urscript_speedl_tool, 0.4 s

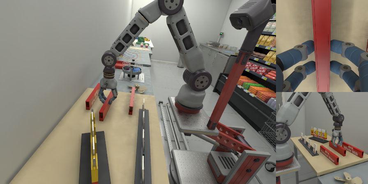R -128 443 718, -1 100 0, -100 -1 7, 18, tips 18 -16 146, 18 18 146, -18 18 146, -18 -16 146. Camera 499, 5 45 89, 99 -12 0

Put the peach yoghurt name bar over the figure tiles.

speedl(in_tool([0.000, 0.000, -0.044, 0.00, 0.00, 0.00]), a=5)
rq_move(252)
set_thumb([0.000, 0.013, -0.006])
set_index([0.000, -0.018, -0.011])
set_middle([0.000, -0.018, -0.011])
set_ring([0.000, 0.015, -0.010])
